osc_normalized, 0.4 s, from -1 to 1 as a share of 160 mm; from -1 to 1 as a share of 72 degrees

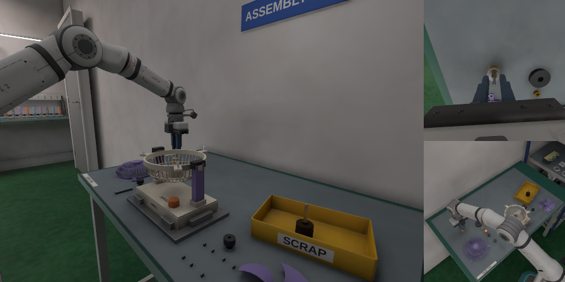R 739 -11 68, -1 0 -100, -26 -97 0, 20. Base. Camera 98 -593 275, 83 53 -19, 54 -84 1

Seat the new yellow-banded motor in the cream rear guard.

[0.001, 0.000, -0.061, 0.000, 0.000, 0.000, 1.00, 0.000, 0.000, 0.000]
